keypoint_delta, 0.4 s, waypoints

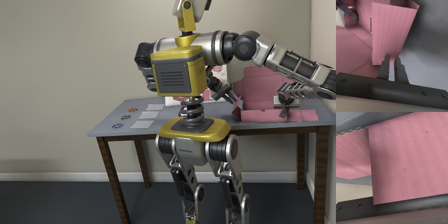R 511 547 1226, 24 71 66, -94 0 35, 2. L 269 486 1316, 62 77 14, -77 57 29, 12. Base. Camera 571, -6 35 94, 98 17 0

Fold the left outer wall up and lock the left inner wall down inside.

R499505499497499502506499499 L520506493468523510532475487 B500500500
